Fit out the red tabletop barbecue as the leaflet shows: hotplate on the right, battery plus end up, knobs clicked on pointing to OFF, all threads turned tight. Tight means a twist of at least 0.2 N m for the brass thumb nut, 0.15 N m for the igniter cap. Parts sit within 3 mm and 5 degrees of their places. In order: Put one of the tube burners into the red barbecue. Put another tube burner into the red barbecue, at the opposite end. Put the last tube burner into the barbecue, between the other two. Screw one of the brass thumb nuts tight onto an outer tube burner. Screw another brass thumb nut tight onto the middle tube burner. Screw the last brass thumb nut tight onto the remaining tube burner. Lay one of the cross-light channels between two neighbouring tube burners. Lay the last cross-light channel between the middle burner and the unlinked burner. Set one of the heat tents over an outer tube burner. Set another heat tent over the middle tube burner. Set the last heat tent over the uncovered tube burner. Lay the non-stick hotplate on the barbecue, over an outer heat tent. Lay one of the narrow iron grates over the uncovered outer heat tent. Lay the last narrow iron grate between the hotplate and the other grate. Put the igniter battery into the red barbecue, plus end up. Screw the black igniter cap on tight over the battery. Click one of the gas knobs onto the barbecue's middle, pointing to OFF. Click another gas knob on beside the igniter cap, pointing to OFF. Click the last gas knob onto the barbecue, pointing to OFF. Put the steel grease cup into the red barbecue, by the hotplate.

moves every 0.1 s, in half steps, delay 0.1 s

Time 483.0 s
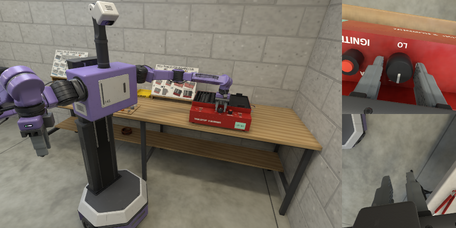C526 R406594365500600500533500406024e336579390 L596638555500600501405500530048e517583581

L467410500500524500500
L438406499500544500500
L415418500500562500500
L396434500500576500500
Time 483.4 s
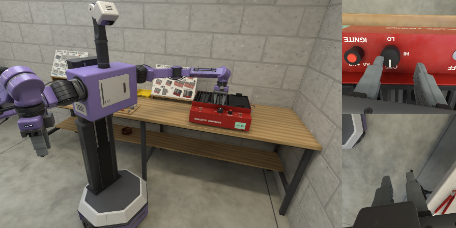C526 R406594365500600500533500406024e336579390 L590624555501600501411500546048e514579586

L390444501501582502500
L385452502500584504500
L386454499500584504500
L386454499500582504500e434478553
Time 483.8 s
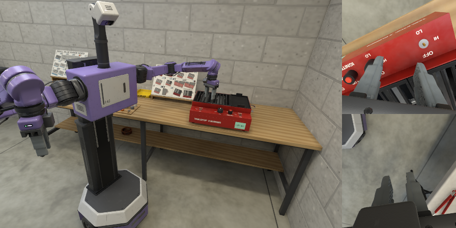C526 R405594365500600500533500406024e336579390 L571614555502600501442500582048e503575599

L386454499499582503500e435476546
L386454499500582504500e435474543
L387456501500582504500
L397460499502574503500
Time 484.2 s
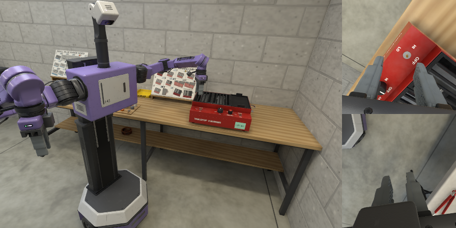C526 R405594365500600500533500406024e336579390 L552606555501600501487500599048e492571608

L415470500501564502500
L442488499499542503500
L468504499499524503500
L488512500
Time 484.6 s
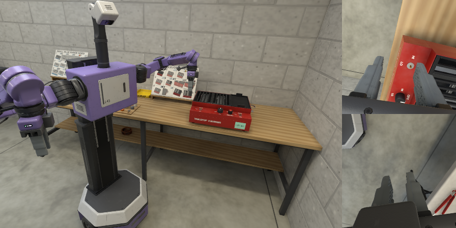C526 R405594365500600500533500406024e336579390 L538601555502600500522499598048e483569613

hold
L500502500
hold
hold
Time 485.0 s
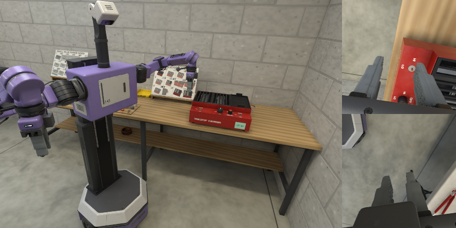C526 R406594365500600500533500406024e336579390 L537602555501600501524499597048e482569614

B499500501
B494500506
B484500517
B471499530
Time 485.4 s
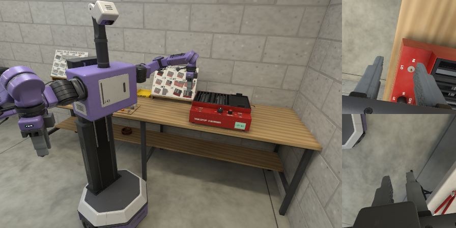C526 R406595365500600500534500406024e336579390 L536603556500600501523499597048e481569614

R496496505 L493498507 B459498544
B448497554
R498498504 L494498506 B440497561
R498500501 B434496566
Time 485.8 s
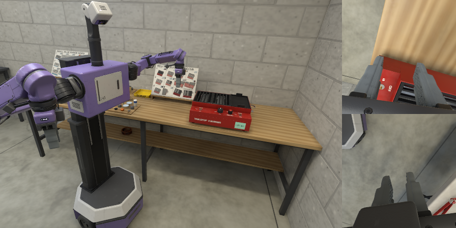C526 R409594376500600500545500411024e337579391 L514603582500600501511499599048e456569630

B430495571
R500500500 L498498501 B429495573
B429495570
B433496567
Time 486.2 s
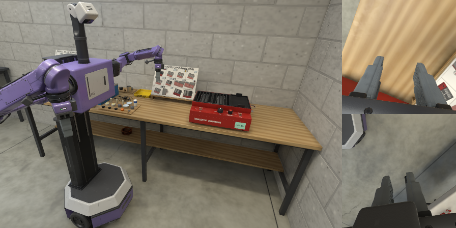C526 R410594394500600500562500421024e337579394 L473602616500600501491499600048e408569651

R501502497 B438496562
B447497553
B456498543
R503502498 B468499531
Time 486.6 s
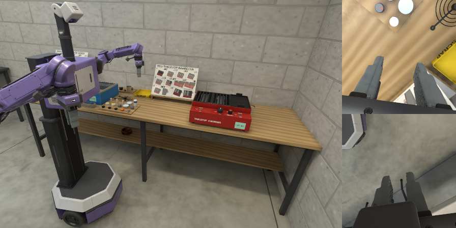C526 R408594408500600500574500433024e336579397 L433602638501600501475500597048e361569662

R502502496 L505502497 B480499520
L507502496
hold
R503502498
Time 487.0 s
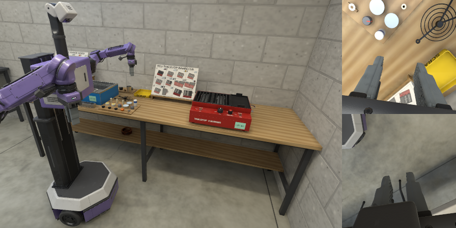C526 R407594412501600500577500437024e335579398 L421602643501600501470500596048e343569664

hold
hold
hold
hold
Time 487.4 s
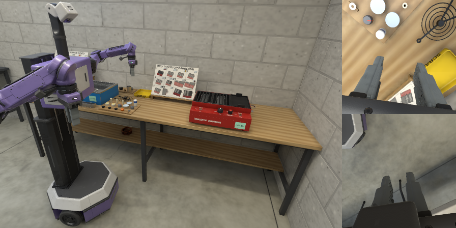C526 R407594412500600500577500436024e335579398 L422602643500600501470499596048e344569664

hold
L497492507500496500500
L488484519500492500500
L474490545500478500500
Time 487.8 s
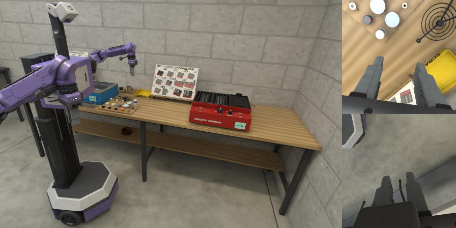C526 R407594412500600500577500437024e335579398 L422602643500600501469499595048e344569664

L458504569500468500500
L449516587500458500500
L445518596500454500500
L443518597500454500500
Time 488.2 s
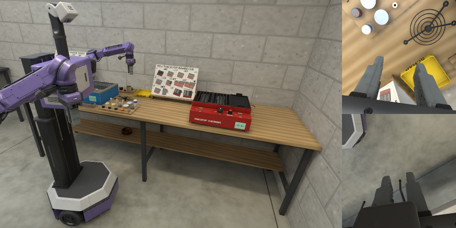C526 R407594412500600500577500437024e335579398 L415602655500600501452500588048e335568663

L443520597500454500500
L443520597500454500500
L443520597500452500500
L444520599502452499500
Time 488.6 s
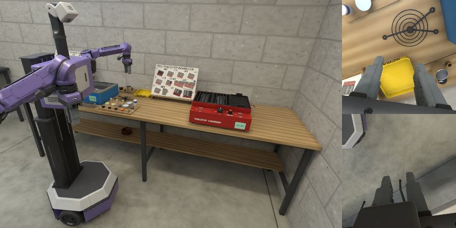C526 R407594412500600500577500437024e335579398 L405606672500600500429500571048e325568659

L444518599503454501500e474510488
L443518597503454501500
L443520597500454500500
L443520597500452500500
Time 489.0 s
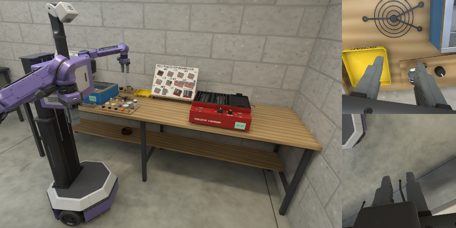C526 R407594412500600500577500437024e335579398 L395609689500600501412500548048e319569657

L443520597500454500500
L443518597503454501500
L443518597502454499500
L444518599502454499500e515506509
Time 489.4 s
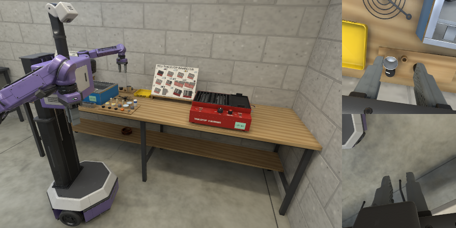C526 R407594412500600500577500437024e335579398 L385613706500600500402500522048e318569656

L443520597500454500500e522510512
L446522598501454502500e531510516
L448524594503454501500e535508518
L458538579503462501500e530514514
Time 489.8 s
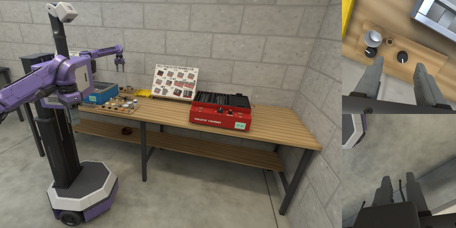C526 R407594412500600500577500436024e335579398 L375616723500600500400500494048e322570658

L470552557502472499500
L484552531
L494540513503494501500
hold
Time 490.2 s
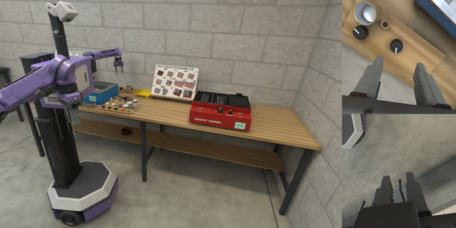C526 R407594412500600500577500436024e335579398 L370624732500600500402500478048e327573660

L502506499
L502500499
hold
hold
L500510504500500500503
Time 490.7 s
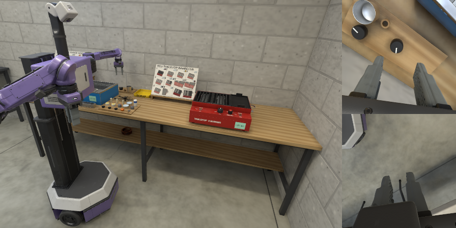C526 R407594412500600500577500436024e335579398 L370626732500600501402500478048e326573660

L498524508
L497550518
L497572525
L499590532
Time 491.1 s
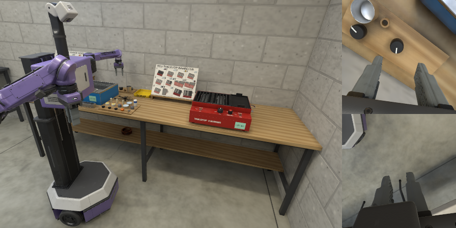C526 R407594412500600500577500437024e335579398 L369630734500600501403500478051e327574661

L497598533
L497588528500500500500
L498570523
L499544513
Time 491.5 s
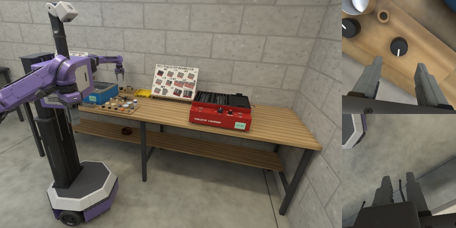C526 R407594412500600500577500437024e335579398 L369646739500600500403500478051e335579663

L500526507e512516500
L499512503
L500506500
hold
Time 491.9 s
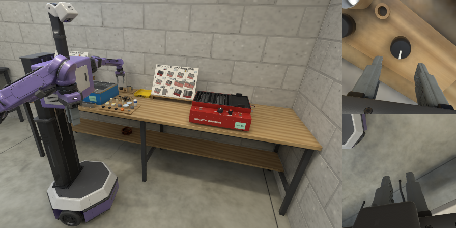C526 R407594412500600500577500437024e335579398 L369652741500600500402500478051e339581664

hold
hold
L501490497500496500500
L501482494500492500500
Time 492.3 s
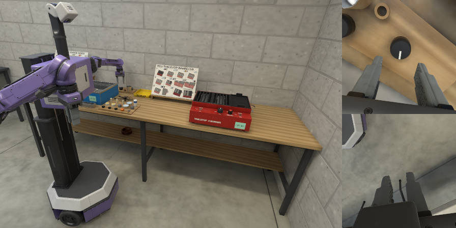C526 R407594412500600500577500437024e335579398 L369652741500600500402500478051e339582664

L501488487500480500500
L503506482500472500500
L503542482500472500500
L502572489500482500500
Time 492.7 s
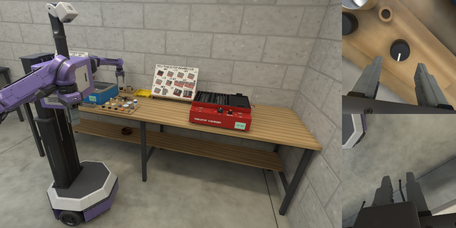C526 R407594412500600500577500437024e335579398 L369651738500600501406500466051e336580663

L502578496
L501564502
L498542501
L500526500
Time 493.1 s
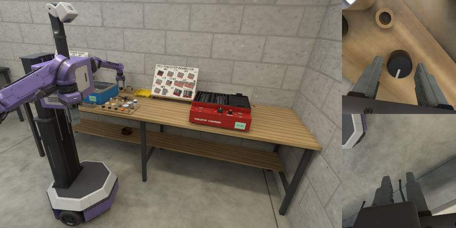C526 R407594412500600500577500437024e335579398 L370664738500600500408500461051e338583663

L499514498
L500506500
hold
hold
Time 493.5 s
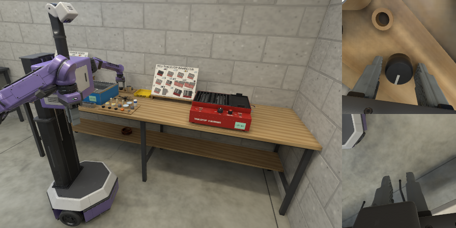C526 R407594412500600500577500437024e335579398 L369666737500600501408500461051e340584664

hold
L500498500500500500479
hold
L500500500
hold
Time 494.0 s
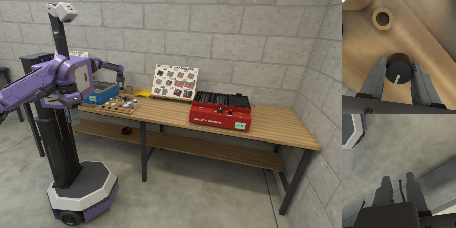C526 R407594412500600500577500437024e335579398 L369666738500600501408500461039e340584664

L500498500
L500484500
L500462500
L501428497e469482496
L506396494
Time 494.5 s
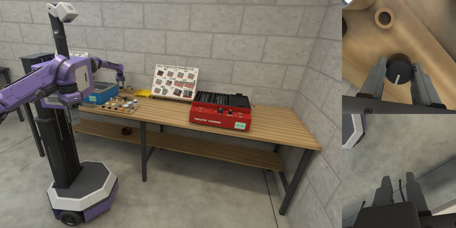C526 R407594412500600500577500437024e335579398 L370663738500600501408500461039e339583663

L518378487
L533374477
L555388460
L577402449
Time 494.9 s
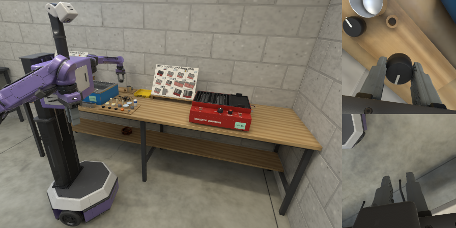C526 R407594412500600500577500437024e335579398 L373642735500600501408500461039e333578662

L594424438e502480499
L604438432
L609448429
L611452428
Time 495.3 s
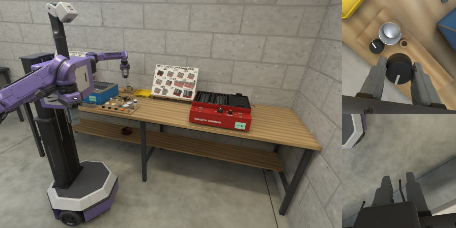C526 R407594412500600500577500437024e335579398 L389629725500600501408500461039e332573662

L609454426
L609454426
L609454426
L609454429
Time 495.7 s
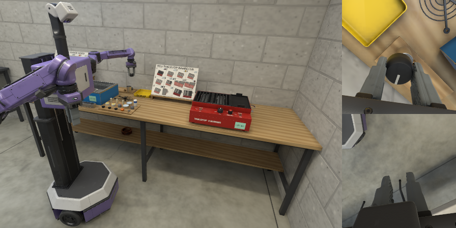C526 R407594412500600500577500437024e335579398 L408621712500600501408500461039e338571664

L611454428
L611454428
L611454428
L609454429
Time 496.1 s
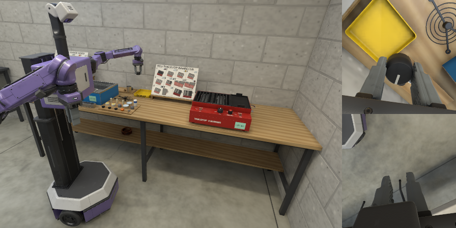C526 R407594412500600500577500437024e335579398 L427613700500600501408500461039e350571665

L609454429
L609454429
L609454429502502499500
L608454427
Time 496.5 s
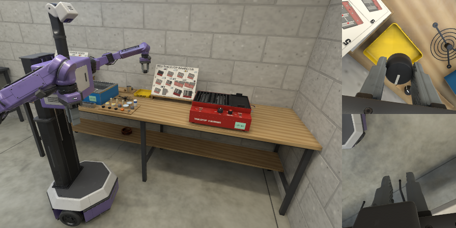C526 R407594412500600500577500437024e335579398 L446605688499600500408500461039e367573664

L609454426e606480459
L606460428e598466452
L590486441e578466458
L569516456e555488467
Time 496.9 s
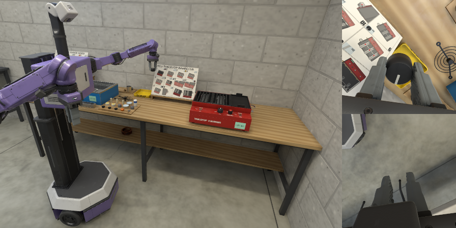C526 R407594412500600500577500436024e335579398 L465597675499600501407500462039e386571657

L539534475
L516534492
L503522501
hold
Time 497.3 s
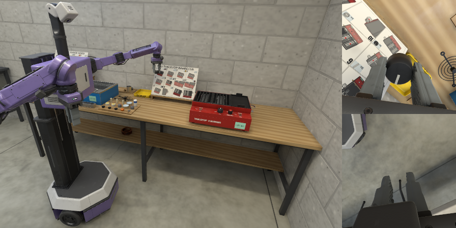C526 R407594412500600500577500437024e335579398 L472602671500600501408500462039e393570653

hold
hold
hold
B500500499
B505500496
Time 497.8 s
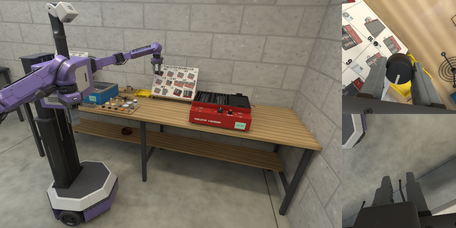C526 R407594412500600500577500437024e335579398 L472602671500600501407500462039e393570654

B513500491
B523500486
B533500484
B542500479
